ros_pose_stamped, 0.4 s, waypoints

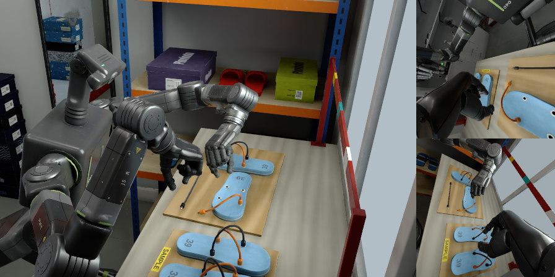R 427 -281 255, 0 1 -100, 67 74 0, 11, tips 15 29 124, 15 65 125, 6 44 74, -10 40 66, -21 39 60. L 520 -52 150, 23 -29 -93, 78 63 0, 16, tips 15 -24 125, 16 -65 125, 6 -43 74, -10 -40 66, -21 -39 60. Base. Camera 537 -1055 766, -5 89 -45, 100 8 3
right_pose: {position: {x: 0.4271, y: -0.2810, z: 0.2554}, orientation: {x: -0.360, y: -0.933, z: -0.003, w: 0.001}}
right_gripper: {position: 0.0108}
right_thumb: {thumb_x: 0.0150, thumb_y: 0.0286, thumb_z: 0.1244}
right_index: {index_x: 0.0150, index_y: 0.0648, index_z: 0.1252}
right_middle: {middle_x: 0.0064, middle_y: 0.0440, middle_z: 0.0745}
right_ring: {ring_x: -0.0100, ring_y: 0.0400, ring_z: 0.0659}
right_little: {little_x: -0.0214, little_y: 0.0388, little_z: 0.0596}
left_pose: {position: {x: 0.5204, y: -0.0515, z: 0.1499}, orientation: {x: 0.423, y: 0.886, z: -0.083, w: 0.169}}
left_gripper: {position: 0.0157}
left_thumb: {thumb_x: 0.0153, thumb_y: -0.0238, thumb_z: 0.1246}
left_index: {index_x: 0.0156, index_y: -0.0654, index_z: 0.1253}
left_middle: {middle_x: 0.0065, middle_y: -0.0435, middle_z: 0.0739}
left_ring: {ring_x: -0.0099, ring_y: -0.0403, ring_z: 0.0661}
left_little: {little_x: -0.0211, little_y: -0.0389, little_z: 0.0596}
base: {forward: 0.0000, left: 0.0000, turn_left: 0.000}

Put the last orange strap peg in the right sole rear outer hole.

right_pose: {position: {x: 0.4272, y: -0.2811, z: 0.2552}, orientation: {x: -0.361, y: -0.933, z: -0.003, w: 0.001}}
right_gripper: {position: 0.0107}
right_thumb: {thumb_x: 0.0149, thumb_y: 0.0287, thumb_z: 0.1243}
right_index: {index_x: 0.0146, index_y: 0.0648, index_z: 0.1251}
right_middle: {middle_x: 0.0063, middle_y: 0.0440, middle_z: 0.0737}
right_ring: {ring_x: -0.0100, ring_y: 0.0400, ring_z: 0.0660}
right_little: {little_x: -0.0209, little_y: 0.0389, little_z: 0.0590}
left_pose: {position: {x: 0.5053, y: -0.0635, z: 0.1368}, orientation: {x: 0.333, y: 0.937, z: -0.033, w: 0.096}}
left_gripper: {position: 0.0104}
left_thumb: {thumb_x: 0.0154, thumb_y: -0.0286, thumb_z: 0.1244}
left_index: {index_x: 0.0156, index_y: -0.0630, index_z: 0.1244}
left_middle: {middle_x: 0.0065, middle_y: -0.0435, middle_z: 0.0749}
left_ring: {ring_x: -0.0109, ring_y: -0.0402, ring_z: 0.0657}
left_little: {little_x: -0.0212, little_y: -0.0389, little_z: 0.0601}
